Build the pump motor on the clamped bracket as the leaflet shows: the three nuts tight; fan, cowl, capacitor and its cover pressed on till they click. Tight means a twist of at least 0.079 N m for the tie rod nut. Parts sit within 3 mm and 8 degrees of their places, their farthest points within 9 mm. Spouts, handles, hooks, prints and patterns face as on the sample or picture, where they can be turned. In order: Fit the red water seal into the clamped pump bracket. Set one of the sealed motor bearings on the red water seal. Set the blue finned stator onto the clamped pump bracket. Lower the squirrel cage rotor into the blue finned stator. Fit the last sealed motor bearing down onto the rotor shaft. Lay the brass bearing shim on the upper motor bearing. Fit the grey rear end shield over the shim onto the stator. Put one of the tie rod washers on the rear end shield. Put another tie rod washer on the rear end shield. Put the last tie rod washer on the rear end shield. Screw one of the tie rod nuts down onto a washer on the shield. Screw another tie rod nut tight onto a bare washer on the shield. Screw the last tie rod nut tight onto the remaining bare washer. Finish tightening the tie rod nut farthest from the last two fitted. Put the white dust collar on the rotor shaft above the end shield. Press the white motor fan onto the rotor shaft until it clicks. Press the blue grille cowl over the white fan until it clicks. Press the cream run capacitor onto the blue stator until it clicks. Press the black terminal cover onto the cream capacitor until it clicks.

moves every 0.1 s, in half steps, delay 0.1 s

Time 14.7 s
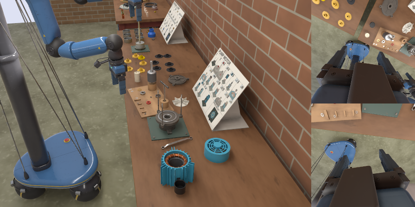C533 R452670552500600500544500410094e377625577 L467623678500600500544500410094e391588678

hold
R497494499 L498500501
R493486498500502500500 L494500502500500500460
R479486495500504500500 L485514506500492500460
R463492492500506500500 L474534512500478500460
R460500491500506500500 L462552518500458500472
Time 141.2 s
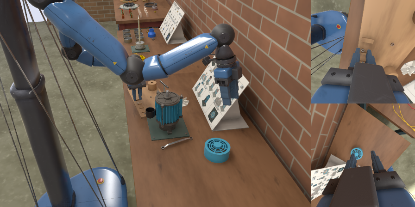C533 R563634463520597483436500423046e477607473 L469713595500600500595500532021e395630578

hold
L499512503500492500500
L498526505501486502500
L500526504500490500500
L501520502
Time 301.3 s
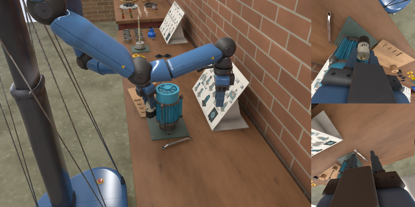C533 R560654493500600500488500401043e483613482 L489687539517598514438500578036e413641573

L498526501
L496530501
L497532503
hold
hold
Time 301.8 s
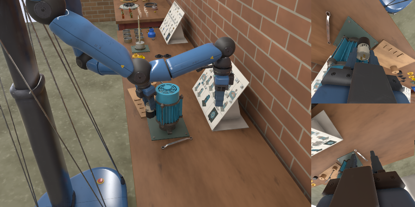C533 R559654493500600500488500401043e483613482 L489689539517598514438500578036e413641573

hold
L496524501
L498518501
L500510500
L500504500500500500510
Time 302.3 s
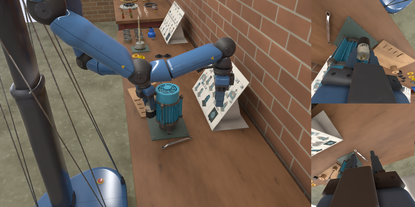C533 R560655493500600500488500401043e483613482 L489689539517598514438500578036e412641573

L500502500500500500509
L500500500
hold
hold
hold
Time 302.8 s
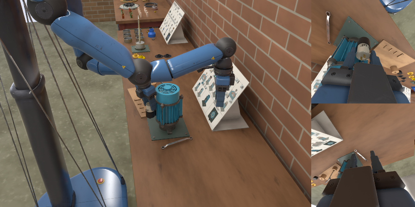C533 R560654493500600500488500401043e483613482 L489689539517598514438500578045e412641573

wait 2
L497482497
L493462494
L490454497
L488454502500500500512
L483466523
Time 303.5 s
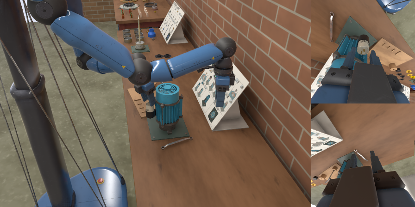C533 R560655493500600500488500401043e483613482 L488681538517598514438500578045e412641573

L480484550
L477500577
L478510596499496503500
L481518603497474503500
L483522604496448506500
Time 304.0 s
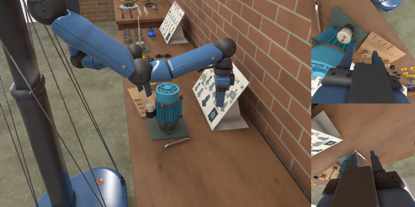C533 R560655493500600500488500401043e483613482 L483678554516598513437500577057e403642579

L485524604492430507500
L489526602489422506500
L495526602489420504500
L500524603489420504500
L502522604488420502500
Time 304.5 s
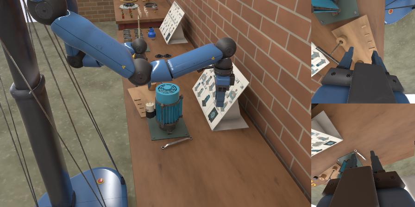C533 R560655493500600500488500401043e483613482 L479686586502600509401501517057e399642580

L507522604489420500500
L512522602489420498500
L514522601490418495500
L517522603491418493500
L518522604492420490500
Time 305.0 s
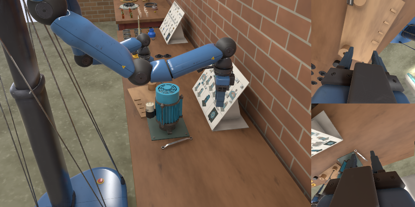C533 R560655493500600500488500401043e483613482 L482692614502600497418500443057e407641582

L520522606492420490500
L520522606494420489500
L518524606496420489500
L518526606498420488500
L516528607501420487500
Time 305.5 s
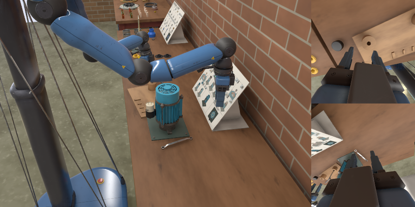C533 R560655493500600500488500401043e483613482 L486699643515599496480499402057e416640592

L511532605503420486500
L506536592504430488500
L505538575503444490500
L502536546502466495500
L501530519
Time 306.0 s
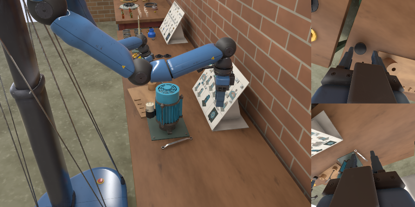C533 R560655493500600500488500401043e483613482 L488708667523597509539499408057e422636603

L501518504
hold
hold
L500498500
L500500500
L500510500
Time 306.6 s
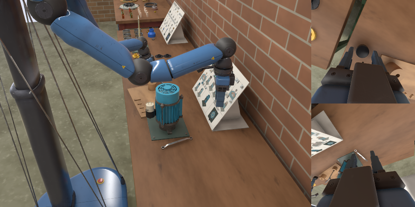C533 R560655493500600500488500401043e483613482 L489712669523597511544500410057e423636604

L497520499
L497526499
L500528500
L500524500
L499516498
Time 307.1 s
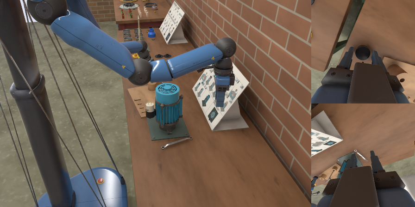C533 R560655493500600500488500401043e483613482 L488718669523597511544500410057e424635606

L500508500
hold
hold
L498498501500500500483
hold
hold
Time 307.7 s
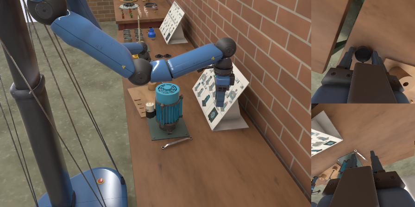C533 R560655493500600500488500401043e483613482 L488720669523597511544500410057e425634606

L499500498
hold
hold
hold
L500500500500500500493
hold
L500500500500500500504
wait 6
L500482500
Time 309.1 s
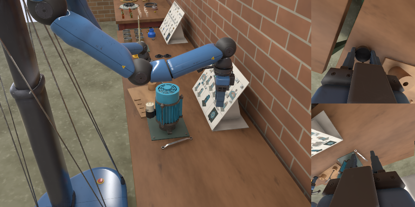C533 R560655493500600500488500401043e483613482 L488720669523597511544500410045e425635606

L500462494
L499446475
L500440453
L499442428
L498450409
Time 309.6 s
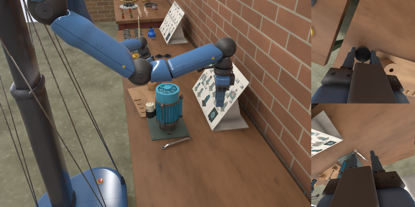C533 R560655493500600500488500401043e483613482 L488708662523597512544500410045e420637600

L498458403
L496462399
L498466396500506500500
L498470396500514500500
L499472394497518499500
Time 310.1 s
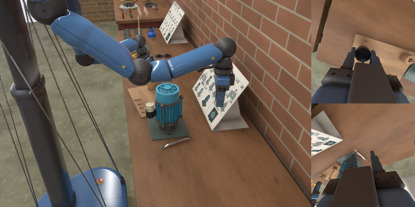C533 R560655493500600500488500401043e483613482 L487696634524596512541501409045e408641584

L499474394497518499500
L499474394498518501500
L499474394498518501500
L498476392497518499500
L496476393497518499500
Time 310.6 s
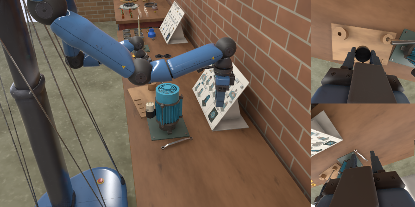C533 R560655493500600500488500401043e483613482 L487689605525597507525501403045e397641578

L499476394500518500500
L501476393500518500500
L503476392498518501500
L502478390498520501500
L504478392497520499500
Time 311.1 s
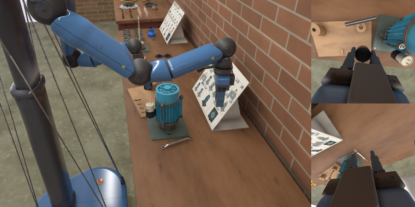C533 R560655493500600500488500401043e483613482 L487682575526596503508501400045e393641581

L507476393497518499500
L507478393498518501500
L508480397498516501500
L508484412498512501500
L508492431498510501500
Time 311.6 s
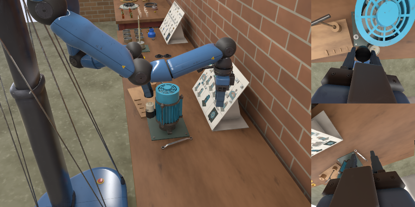C533 R560655493500600500488500401043e483613482 L488676547527596499492501400045e402642580

L505502457
L503510480
L501508491
hold
L500500500
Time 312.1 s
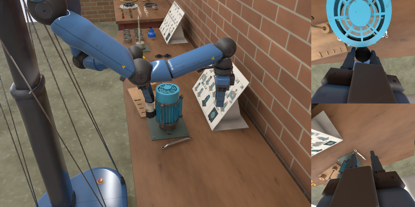C533 R560655493500600500488500401043e483613482 L489677539526596497489500401045e406641577

hold
L500502500
L500508500
L500516500501500502500
L500520500
L500520500
